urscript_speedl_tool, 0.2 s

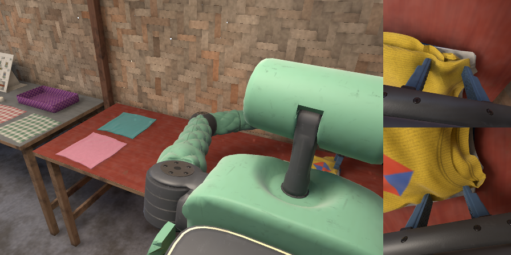R 677 793 1076, -8 100 3, 43 0 90, 56. L 541 791 1141, 8 100 -4, 42 0 91, 56. Base. Camera 1644, 0 49 87, 100 0 0

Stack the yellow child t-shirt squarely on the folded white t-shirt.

speedl(in_tool([0.010, -0.005, -0.126, -0.02, -0.02, 0.02]), a=5) # right
rq_move(125) # right
speedl(in_tool([-0.008, -0.009, -0.123, 0.00, 0.00, 0.00]), a=5) # left
rq_move(125) # left
set_base([0.000, 0.000, 0.00])
